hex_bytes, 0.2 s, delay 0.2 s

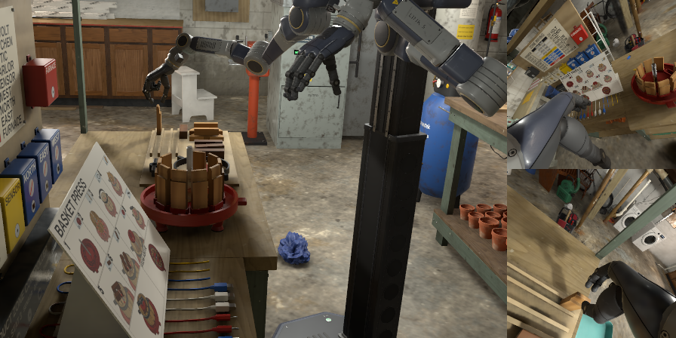R -344 476 2061, 0 100 0, -100 0 -10, 24, tips 15 27 124, 24 66 126, 6 66 125, -10 40 66, -21 39 60. L 134 237 1153, 0 100 0, 90 0 43, 96, tips 15 12 123, 21 -106 124, 4 -106 125, -13 -107 122, -28 -104 102. Base. Camera 621, 1 34 94, 100 -4 0

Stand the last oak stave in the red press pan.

8058068BA800800800D3B7FF82580D8007C08008007CD800800800800800800800800800800800800800000800800800800800800800800800800800800800800800800800800
